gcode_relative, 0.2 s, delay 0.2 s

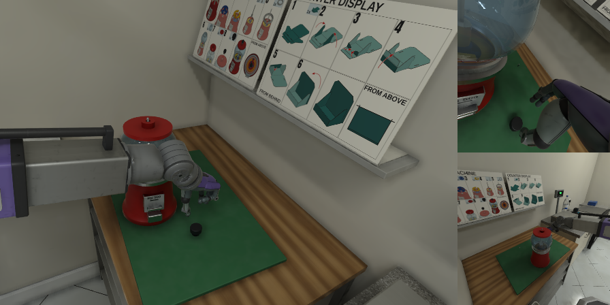R 703 -246 116, 0 0 -100, 100 -1 0, 52, tips 15 14 122, 24 81 123, 6 81 123, -9 31 78, -19 32 70. Base. Camera 203 -587 646, 76 40 -51, 53 -84 12

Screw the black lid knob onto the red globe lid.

G91 G1 X0.0 Y-0.8 Z-6.7 A0.0 B0.0 C0.0 S51.9
